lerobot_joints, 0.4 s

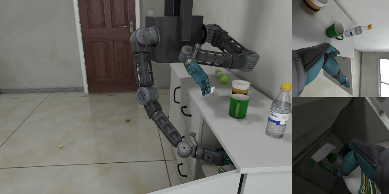R joints 20 7 -26 45 136 -42 -47, 578 -15 621, 5 99 -13, 100 -4 6, 57, tips 16 10 124, 24 82 125, 6 83 125, -10 40 65. L joints 69 7 -88 120 9 -103 -150, 448 -136 963, 75 -65 -11, -43 -60 68, 96, tips 15 12 123, 21 -106 124, 4 -107 125, -13 -107 122. Torso joints 240. Base. Camera 1210 -734 1281, -85 37 -38, 41 91 -1
{"right_j1.pos": 20.3, "right_j2.pos": 6.7, "right_j3.pos": -26.1, "right_j4.pos": 44.6, "right_j5.pos": 136.1, "right_j6.pos": -41.7, "right_j7.pos": -47.1, "right_grip.pos": 60, "right_thumb_x.pos": 15.6, "right_thumb_y.pos": 10.3, "right_thumb_z.pos": 124.5, "right_index_x.pos": 24.1, "right_index_y.pos": 82.4, "right_index_z.pos": 125.2, "right_middle_x.pos": 6.1, "right_middle_y.pos": 82.7, "right_middle_z.pos": 125.4, "right_ring_x.pos": -10.1, "right_ring_y.pos": 40.5, "right_ring_z.pos": 64.5, "left_j1.pos": 68.8, "left_j2.pos": 7.3, "left_j3.pos": -88.2, "left_j4.pos": 119.6, "left_j5.pos": 9.5, "left_j6.pos": -102.8, "left_j7.pos": -150.0, "left_grip.pos": 100, "left_thumb_x.pos": 15.1, "left_thumb_y.pos": 12.2, "left_thumb_z.pos": 123.0, "left_index_x.pos": 21.1, "left_index_y.pos": -105.9, "left_index_z.pos": 124.2, "left_middle_x.pos": 3.8, "left_middle_y.pos": -106.8, "left_middle_z.pos": 125.3, "left_ring_x.pos": -12.5, "left_ring_y.pos": -106.9, "left_ring_z.pos": 121.6, "t1.pos": 240.3, "forward.pos": 0.0, "left.pos": 0.0, "turn_left.pos": 0.0}

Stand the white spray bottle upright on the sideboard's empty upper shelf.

{"right_j1.pos": 19.4, "right_j2.pos": 9.4, "right_j3.pos": -25.2, "right_j4.pos": 46.1, "right_j5.pos": 135.9, "right_j6.pos": -43.5, "right_j7.pos": -45.5, "right_grip.pos": 58, "right_thumb_x.pos": 15.2, "right_thumb_y.pos": 11.5, "right_thumb_z.pos": 124.5, "right_index_x.pos": 24.0, "right_index_y.pos": 82.7, "right_index_z.pos": 125.2, "right_middle_x.pos": 6.0, "right_middle_y.pos": 83.6, "right_middle_z.pos": 125.4, "right_ring_x.pos": -10.1, "right_ring_y.pos": 40.4, "right_ring_z.pos": 65.8, "left_j1.pos": 68.8, "left_j2.pos": 7.3, "left_j3.pos": -88.2, "left_j4.pos": 119.6, "left_j5.pos": 9.5, "left_j6.pos": -102.8, "left_j7.pos": -150.0, "left_grip.pos": 100, "left_thumb_x.pos": 15.0, "left_thumb_y.pos": 12.0, "left_thumb_z.pos": 123.1, "left_index_x.pos": 21.1, "left_index_y.pos": -105.7, "left_index_z.pos": 124.2, "left_middle_x.pos": 3.9, "left_middle_y.pos": -106.8, "left_middle_z.pos": 125.4, "left_ring_x.pos": -12.6, "left_ring_y.pos": -106.9, "left_ring_z.pos": 121.5, "t1.pos": 240.3, "forward.pos": -0.1, "left.pos": 0.0, "turn_left.pos": 0.0}
